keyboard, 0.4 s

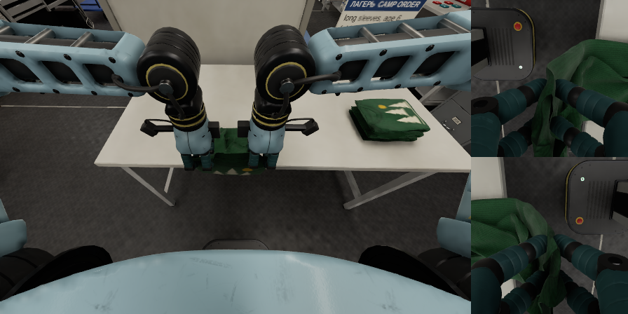R 56 324 199, 0 100 0, 0 0 -100, 0, tips 19 -7 132, 19 9 133, -19 8 134, -19 -8 133. L -78 326 198, 0 100 0, 0 0 100, 0, tips 18 9 130, 19 -7 130, -19 -9 131, -19 8 130. Base. Head 0 57. Camera 529, 0 84 54, 100 0 0

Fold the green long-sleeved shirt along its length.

R> r1 s2 L> r1 s2 B 7 0 0.0
